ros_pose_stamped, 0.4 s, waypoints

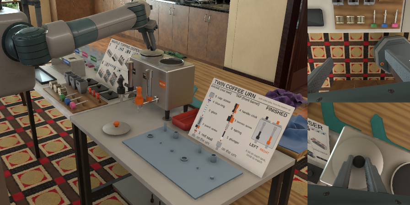R 850 -4 330, 41 6 -91, 12 -99 -1, 29. L 420 473 431, 0 0 -100, 0 -100 0, 128. Base. Camera -402 -1267 790, 65 64 -41, 71 -71 1
right_pose: {position: {x: 0.8499, y: -0.0039, z: 0.3302}, orientation: {x: -0.976, y: -0.059, z: -0.209, w: 0.017}}
right_gripper: {position: 0.0287}
left_pose: {position: {x: 0.4202, y: 0.4727, z: 0.4310}, orientation: {x: 1.000, y: 0.001, z: -0.001, w: 0.000}}
left_gripper: {position: 0.1280}
base: {forward: 0.0000, left: 0.0000, turn_left: 0.000}

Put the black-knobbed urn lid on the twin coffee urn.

right_pose: {position: {x: 0.8498, y: -0.0039, z: 0.3220}, orientation: {x: -0.976, y: -0.059, z: -0.210, w: 0.017}}
right_gripper: {position: 0.0000}
left_pose: {position: {x: 0.4198, y: 0.4727, z: 0.4311}, orientation: {x: 1.000, y: 0.001, z: -0.001, w: 0.000}}
